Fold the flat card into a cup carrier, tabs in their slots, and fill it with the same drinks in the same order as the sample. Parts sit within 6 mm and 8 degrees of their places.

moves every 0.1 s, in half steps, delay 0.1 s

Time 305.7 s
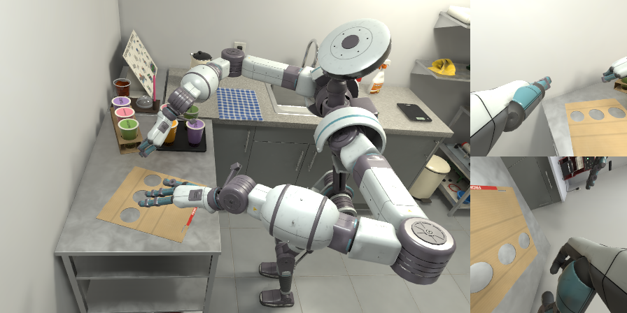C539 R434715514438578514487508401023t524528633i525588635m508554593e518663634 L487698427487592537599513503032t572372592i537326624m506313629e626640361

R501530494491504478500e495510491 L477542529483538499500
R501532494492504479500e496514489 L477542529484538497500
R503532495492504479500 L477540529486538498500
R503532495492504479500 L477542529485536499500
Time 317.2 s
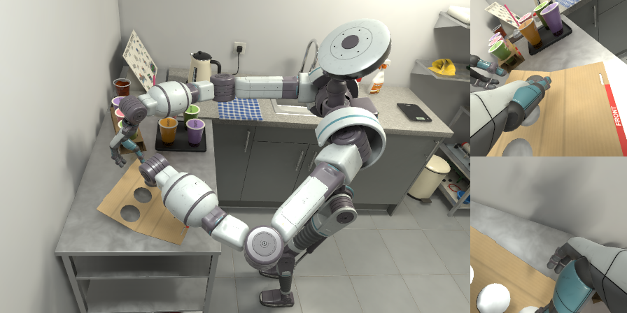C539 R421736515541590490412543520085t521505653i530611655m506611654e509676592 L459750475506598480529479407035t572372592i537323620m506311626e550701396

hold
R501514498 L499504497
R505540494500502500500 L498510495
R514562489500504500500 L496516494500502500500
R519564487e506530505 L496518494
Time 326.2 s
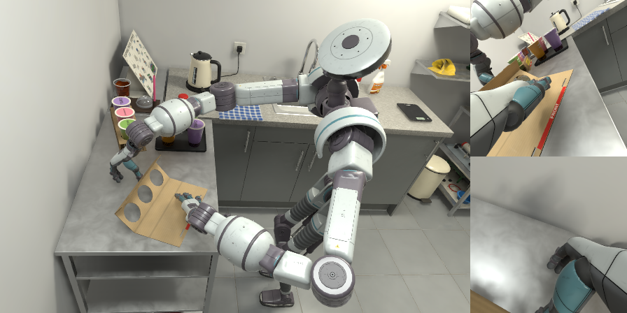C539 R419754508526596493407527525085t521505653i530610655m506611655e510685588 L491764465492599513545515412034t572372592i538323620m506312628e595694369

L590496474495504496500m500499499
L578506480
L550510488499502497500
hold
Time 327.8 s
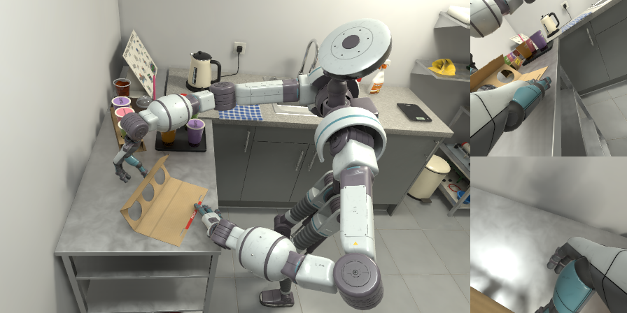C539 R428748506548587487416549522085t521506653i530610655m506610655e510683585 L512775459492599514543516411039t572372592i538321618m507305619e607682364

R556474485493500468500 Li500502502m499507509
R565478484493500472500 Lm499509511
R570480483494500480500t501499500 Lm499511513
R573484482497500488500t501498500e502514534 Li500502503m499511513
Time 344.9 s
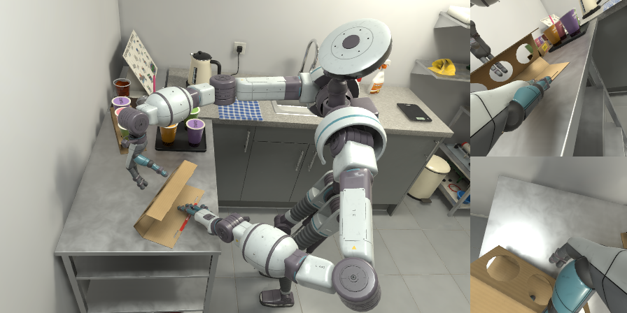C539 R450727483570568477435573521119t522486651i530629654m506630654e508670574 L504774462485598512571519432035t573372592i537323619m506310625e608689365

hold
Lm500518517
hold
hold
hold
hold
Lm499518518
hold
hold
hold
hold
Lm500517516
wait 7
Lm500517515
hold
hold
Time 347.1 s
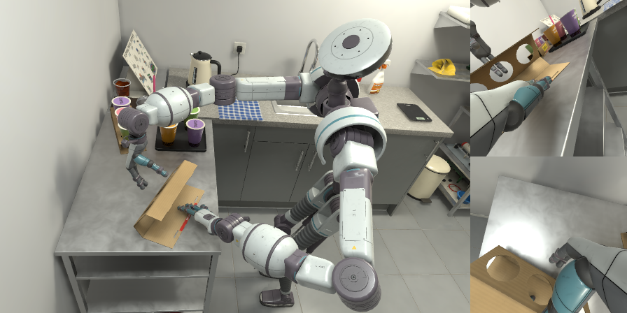C539 R450727483570568477435573521119t522486651i530629654m506630654e508670574 L503774462485598513571519432035t573372592i538323619m506311626e608689365

hold
hold
hold
Lm499517516
Lm499517517
hold
hold
hold
hold
Lm500517516
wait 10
R498510519501500503500t499507502i500499501m500499500
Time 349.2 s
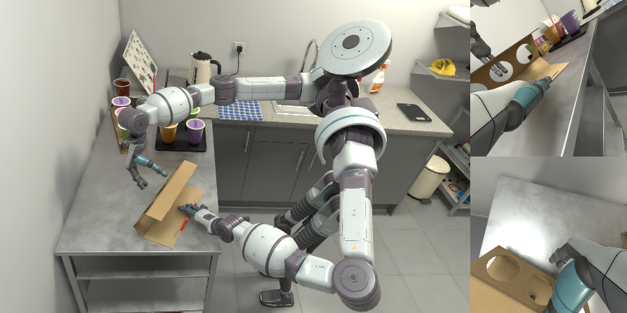C539 R450727483570568477435573521119t522486651i530629654m506630654e508670574 L503774462485598513571519432035t573372592i538323619m506311626e608689365

R497516539502500505500t499511502i500495501m500495500
R497520552503500508500t500514502i500492501m500492500 Lm499517515
R498520550503498508500t500513500i500491500m500490500
R504526544502498510500t500509500i500490500m500489500
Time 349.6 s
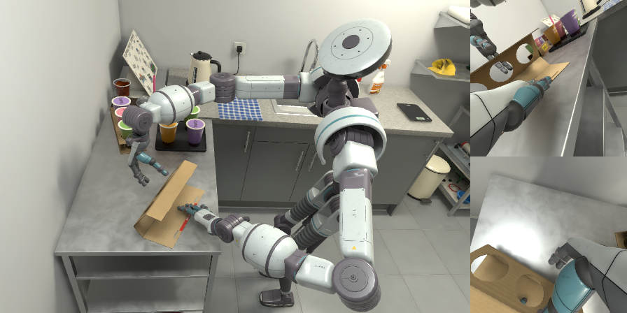C539 R450730491566572479432570522105t522498654i530622655m506624654e508671582 L503774462485598513571519432035t573372592i538323619m506311626e608689365

R509530533504498511500t500502500i500490500m500489500 Lm500517516
R519534516504500511500t500502500i500495500m500495500e502506543 Lm500518516
R527532499503500512500i500496500m500495500 Lm500518517
R534528490504500515500t500507500m500499500
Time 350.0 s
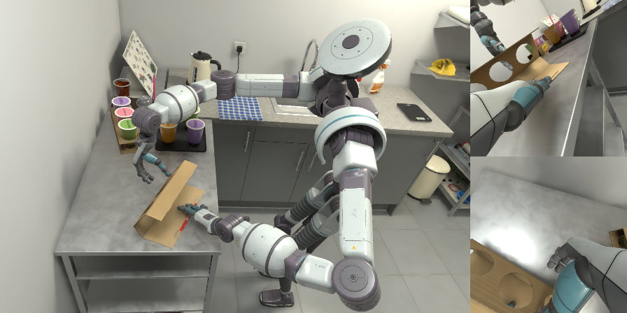C539 R452735497562576481427565523089t522503654i530612655m506613654e508673593 L503774462485598512571519432035t573372592i538323619m506311625e608689365

R537520487507500519500t499500500i500499500m500499500 L502518496493500488500
R542514487508500520500t500504500i500497500m500498500 L497504501497500492500
R539512488507500519500t500498500i500499500m500499500 L494492504502500496500
R527508491503500512500i500501500 L490492506505500503500
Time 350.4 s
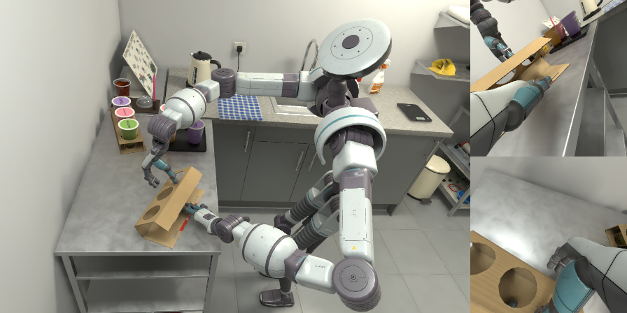C539 R460740494550585484419552526083t521508653i530610655m506611654e509674598 L503773463484598514570521432033t573372592i538323619m506315630e609688365

Rt500497500i500501500 L494498504508500506500m500513511
Ri500501500 L505502494506498505500m500510508
L518500484502500501500m500505504
L529498481497510496500m500501501
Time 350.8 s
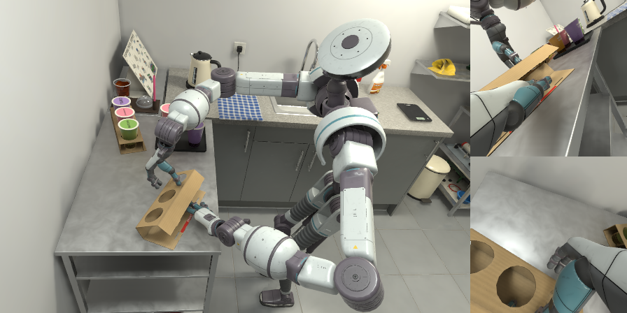C539 R462741493546587485417549526085t521505654i530610655m506611654e509674600 L502772463479596520569529434027t573372592i537323619m506327641e610687364

L534498479495520496500m500497498
L537496478495526496500m500495496
L538492480496526494500m500494495
R508506497501500503500 L536486480496528494500m500490491
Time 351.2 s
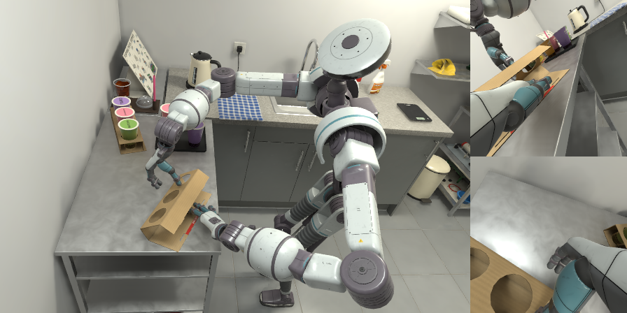C539 R462741493546587485417549526085t521505654i530611655m506611654e509674599 L510771459483597520560526424029t573372592i538323619m506323639e610676362

R520514494 L537478478494530495500m500489489
R531522490502500505500 L536472480492530494500m500491490
R533526491502500505500e501506503 L534470481492528494500
R531528490502500505500 L518474486491522491500
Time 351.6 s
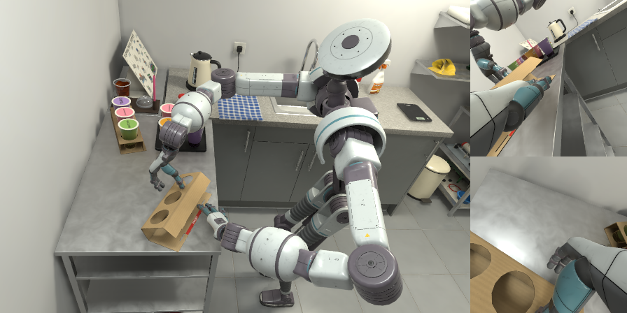C539 R466744492544589486415546527085t521505653i530611655m506611654e509675600 L517766454490598518544521413034t573372592i538323619m506312627e612668361

R528530491502500505500 L496476494488512492500
R523524493502498505500 L479486503488504492500
R512516497 L473498505491498496500
L478512505
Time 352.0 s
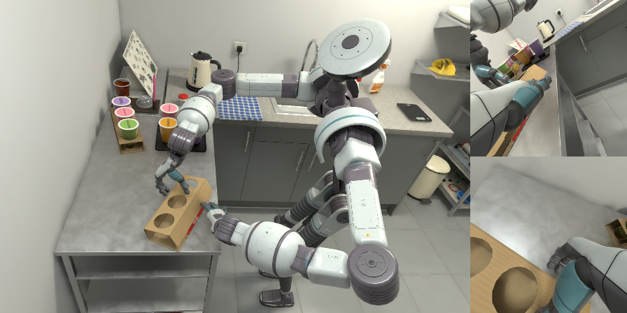C539 R471748491541590487414543527085t521505653i530611655m506611654e509676600 L516762453495599511538512408035t573372592i538323619m506311626e611668361

Rt500500499 L482514505m500500501
L484514506m500500501
L485514504m500500501
L488512503m499500500
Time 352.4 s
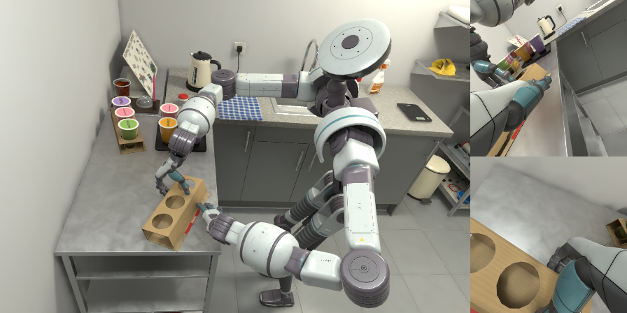C539 R471749491541591488414542527085t521505653i530611655m506611654e509677600 L513765454496599510539511408035t573372592i538323619m507310626e608675362

Rt500500501 Lm499499498
Lm499500500
Lm500501500
Lm500501501
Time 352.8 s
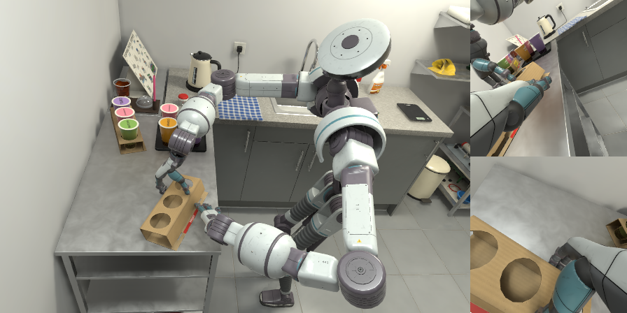C539 R471749491541591488414542527085t521505653i530611655m506611654e509677600 L511766455496599510539511408036t573372592i538323619m506309625e608678363

hold
hold
R504500500
Rt500500499
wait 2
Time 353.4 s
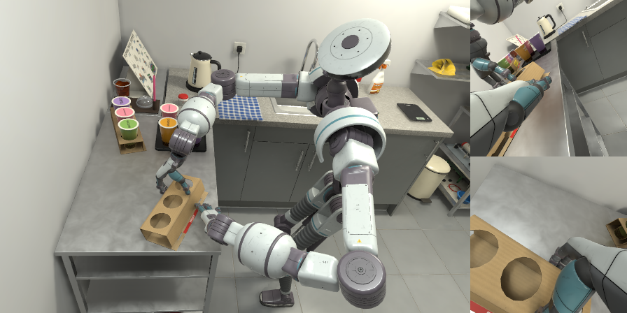C539 R472748491541590487414543527085t521506653i530611655m506611654e510677600 L512766455496599510539511408035t573372592i538323619m506310626e608678363

hold
Rt500500501 L513504495
L525510490
L529518490500498500500
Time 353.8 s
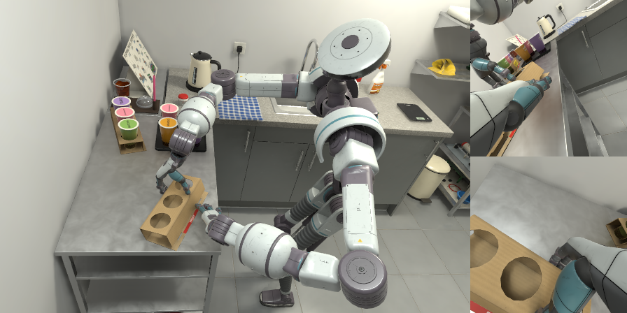C539 R472749491541590487414543527086t521505653i530611655m506611654e510677600 L513767454496599510539511409035t573372592i538323619m506310626e608677362

L523524493
L513528495
L504528497
R503502499 L500528500503500499500
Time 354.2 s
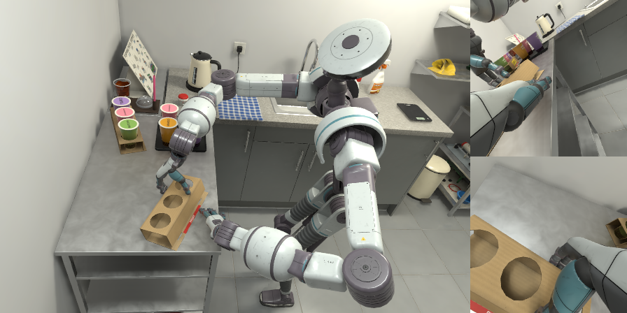C539 R472748491541590487414543527085t521505654i530611655m506611654e510677600 L517771452495599510540511409035t573372592i538323619m506310626e610674362

R507502499t500500499 L500526500
R510502498501500503500 L500520500500500500500
R510502498 Lm500504505
R508502497501500503500 Lm500505507
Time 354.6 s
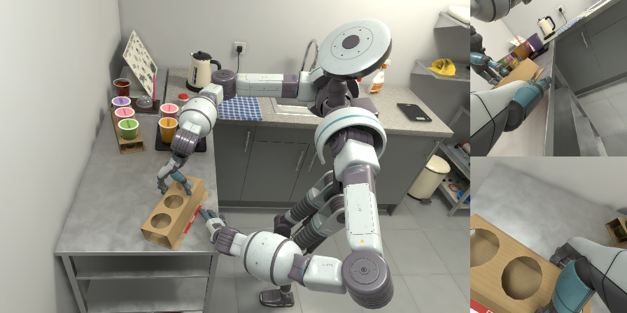C539 R473749490540591488413541527085t521506653i530611655m506611654e510677600 L517775453493599514540515409038t573372592i538321618m506307621e610676362

R508504497501500503500t500499500 Li500502502m500506507
hold
Li500502502m499505506
L503508499m499507508
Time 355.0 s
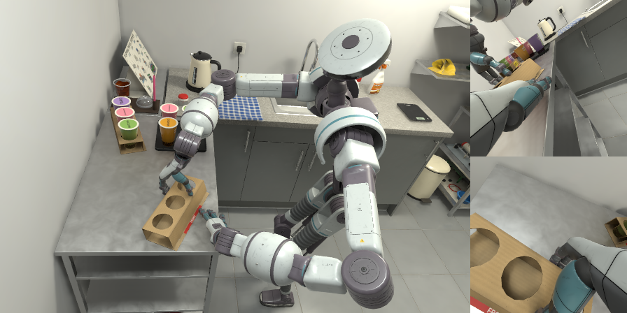C539 R475749490538592488413540527086t521505653i530611655m506611654e510677600 L517775453493599515540516410037t573372592i538322618m507307622e610676362

Ri500499500 Li500502502m499508509
Li500502503
Lm499509510
R503500499 Li500502503m499510511
R508500497500502500500
R512500497 Li500502501m499511511
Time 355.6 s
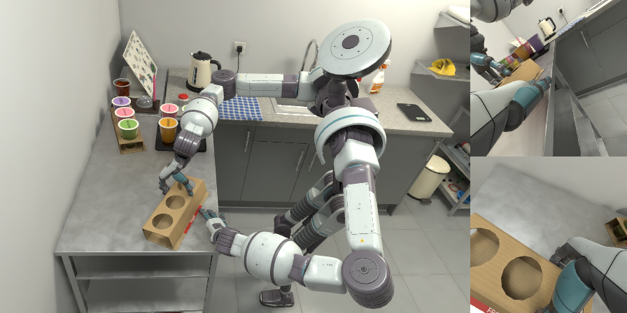C539 R475749490538592488413540527086t521505653i530611655m506611654e510677600 L517774453493599515539516410037t573372592i538322619m506308623e610676362

R514500498501502503500 Li500501501m499511512
R512502497502502505500m500499500 Li500502502
R513504495504500511500i500498500
R512506494504500511500m500498500e498488495 Lm499512512
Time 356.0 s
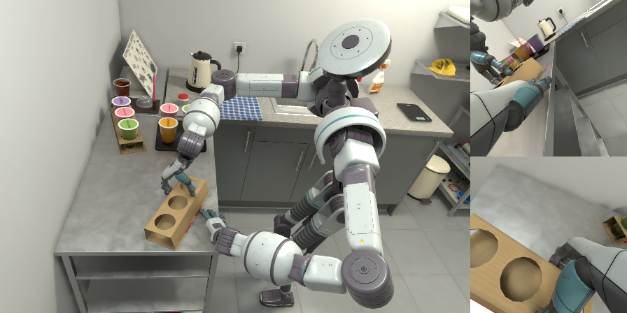C539 R477749490536593488412538529087t521505653i530612654m506612654e510677600 L517774453493599515539517410036t573372592i537323619m506309623e610676362

Ri500497500 Lm499512513
R503502499501500503500t500502501 Li500501501
R501504498m500497500 Lm499512513
hold
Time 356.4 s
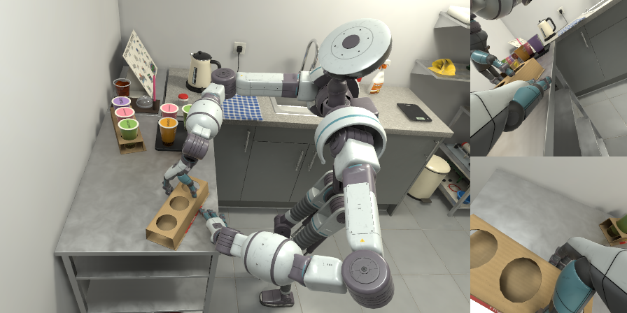C539 R478749489531594489410533530088t521503653i530612654m506612654e509675600 L517774453492599515539517410036t573372592i537323620m506309624e610676362

Lm499513513
R501506498t500504500i500497500 L498504495492502494500
R503508499t500502500m500498500 L494494490492506494500m499513513
Rt500506501i500495501 L491486491490508493500m499513513
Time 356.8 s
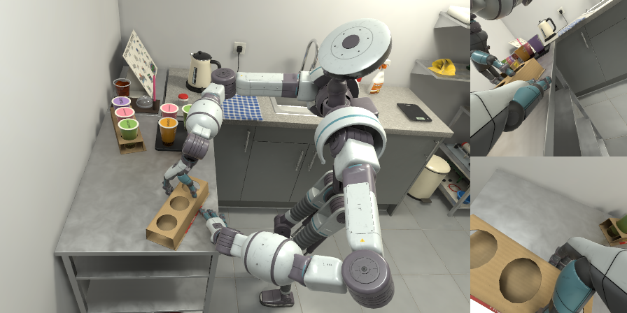C539 R478749489531594489410533529088t521503653i530611654m506611654e509675600 L516774453492599515539517409035t573372592i537323620m506310625e610676362

Rt500510501i500493501m500497500 L490478493490504493500i500499499
Rt500509501 L491480496m499509509
Rt501511500i500493500m500497500 L487484498
Rt501514500i500490500m500495500 L486492502m499503503
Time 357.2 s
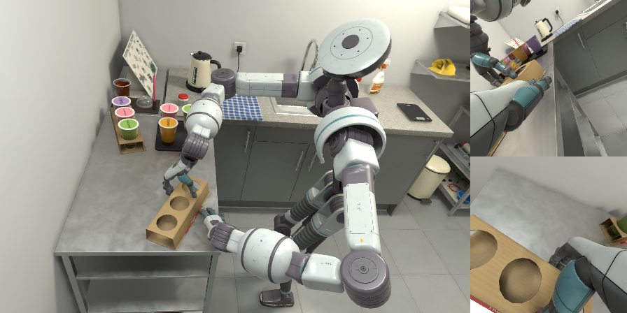C539 R478749489532594489411534529086t521504653i530610655m506611654e509675600 L515770452495599512536513408031t573372592i537323620m507318634e609676362

L482498505m498500500
Rt501511500i500491500m500496499 L480502504496498498500m496497497
R504508497t500507500i500494500m500497499 L480502504m494495495
R504510497t501505500i500495500m500498500 L482502505m493494494
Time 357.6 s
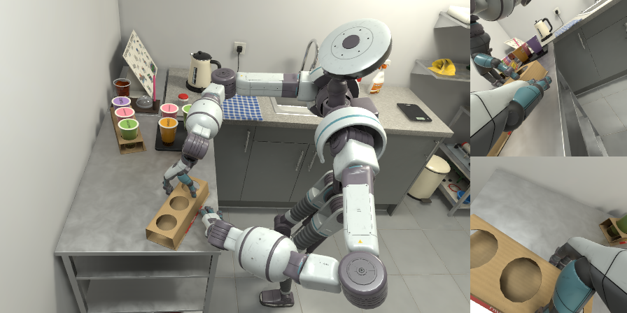C539 R478749489532594489410533530085t521506653i530611655m506611655e509675600 L513769453495599512535513407029t573372592i537323620m511322638e608679363

R504514497t501503500i500496500 Lm493492493
R504516497t501502500m500498500 Lm492491492
Rt501503501i500496500m500498500 Lm491491491
Rt501503501 L496502500m490490489
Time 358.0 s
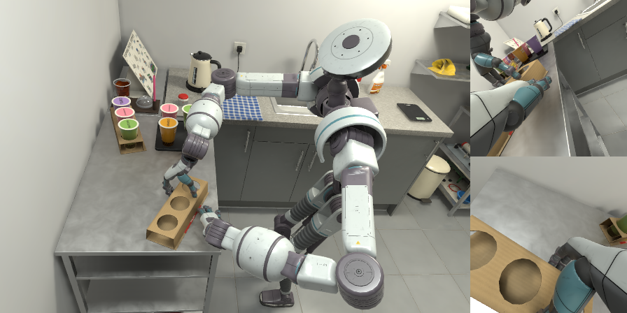C539 R478749489532594489411533530089t520502652i530612654m506612654e509676600 L511769453495599511534512407030t573372592i537323620m513320636e607681363

Ri500498500 Lm489491490
Rt501505501i500497501 Lm489492491
R504510497t501508501i500495501m500497500 Lm489492491
R504510497m500497500 L504494495m490492491
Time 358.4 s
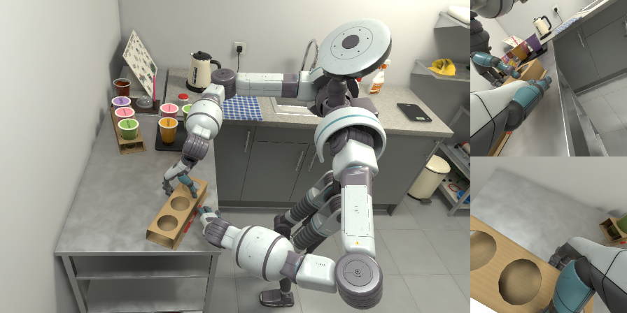C539 R478750489531594490410533530089t520502653i530611654m506612654e509676600 L511769453496599510535511407032t573372592i537323620m508315630e607681363

R504508497 L521490488m490492490
R500496500t501505500i500496500m500498500 L532480471m492491489
R494476504t501499501i500503501m500504500 L533468454501496498500m495493491
R491444514t501491500i500508500m500511500 L519462432497500496500m504500500
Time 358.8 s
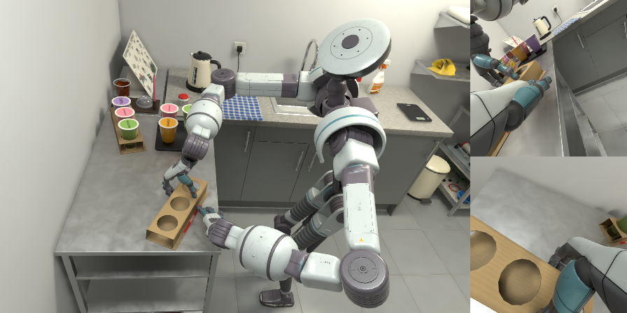C539 R478749489531594490410533529087t521504653i530610655m506611654e509675600 L515768451496599510535510407036t573372592i537323620m498308621e609674362

R494416526t500486500i500514500m500513500e498450528 L500462416493502497500m508505506
R497412547501502503500e501446549 L483464406491502496500m508505507
R498420570500504504500e507452570 L474464401489502495500m504503504
R498440592499506506500e514466591 L472466400489502495500
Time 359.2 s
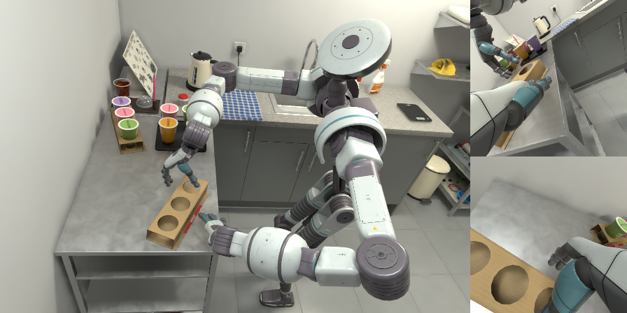C539 R477735494530595490410532530111t521492653i530623655m506623654e509667605 L516760435497600506535507407036t573372592i537323620m505309624e613658360

R498456603498506510500e524474602 L472466400489502495500
R497468609497506512500e532482606 L474466401487504494500
R497470609497508512500e536482606 L472464400486504496500
R497474609499508511500e541486604 L475468399486502496500
